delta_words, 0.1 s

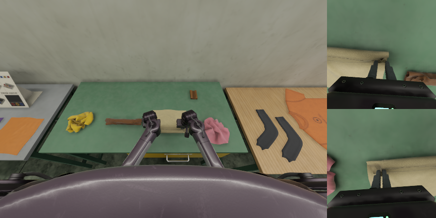R 140 730 327, 0 99 14, -100 0 0, 5. L -75 734 327, 0 99 14, -100 0 0, 20. Base. Head 0 56. Camera 1643, 0 83 56, 100 0 0

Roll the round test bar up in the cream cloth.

R down 2 tipaway 0 open 15 L away 1 B500500500
